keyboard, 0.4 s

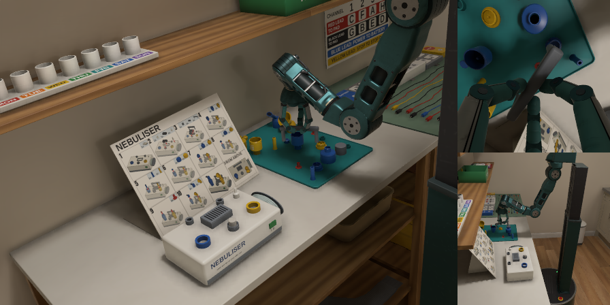R 136 685 1411, 1 100 1, -38 1 -93, 18, tips 0 -20 153, 14 8 152, -14 8 151. Base. Camera 827, -6 47 88, 99 13 0

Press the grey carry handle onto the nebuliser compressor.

> a67 r12 s68 k1 q14 x15 index 0 -1 1
